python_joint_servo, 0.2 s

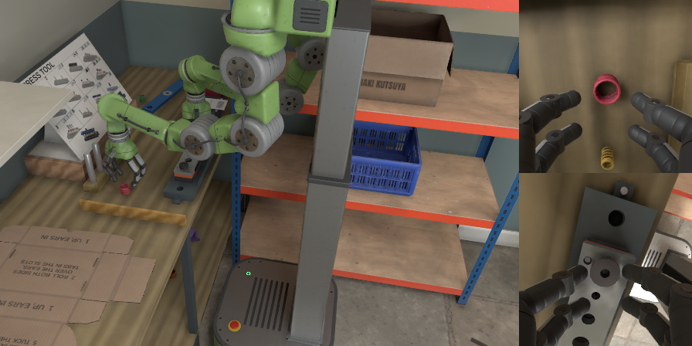R joints -13 -38 48 104 61 -150 -124, 331 -140 90, 0 0 -100, -95 -32 0, 32, tips 19 -24 146, 18 24 147, -18 24 147, -18 -24 146. L joints -18 -5 58 43 140 118 -28, 507 62 47, -1 0 -100, 100 -10 -1, 47, tips 18 32 147, 18 -32 147, -18 -32 147, -18 32 146. Torso joints 760. Base. Camera -97 1131 985, 13 -78 -62, -98 -19 3
right.servo_j([-0.230, -0.661, 0.833, 1.809, 1.072, -2.613, -2.160])
right.gripper.move(0.032)
right.move_thumb(0.019, -0.024, 0.146)
right.move_index(0.018, 0.024, 0.147)
right.move_middle(-0.018, 0.024, 0.147)
right.move_ring(-0.018, -0.024, 0.146)
left.servo_j([-0.308, -0.088, 1.008, 0.748, 2.444, 2.063, -0.486])
left.gripper.move(0.047)
left.move_thumb(0.018, 0.032, 0.147)
left.move_index(0.018, -0.032, 0.147)
left.move_middle(-0.018, -0.032, 0.147)
left.move_ring(-0.018, 0.032, 0.146)
torso.move(0.760)
base.move(0.000, 0.000, 0.000)

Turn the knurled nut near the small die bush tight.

right.servo_j([-0.222, -0.667, 0.812, 1.851, 1.103, -2.649, -2.516])
right.move_thumb(0.019, -0.025, 0.146)
left.servo_j([-0.308, -0.096, 1.038, 0.727, 2.444, 2.063, -0.486])
left.move_thumb(0.018, 0.031, 0.147)
left.move_ring(-0.018, 0.032, 0.147)
torso.move(0.756)
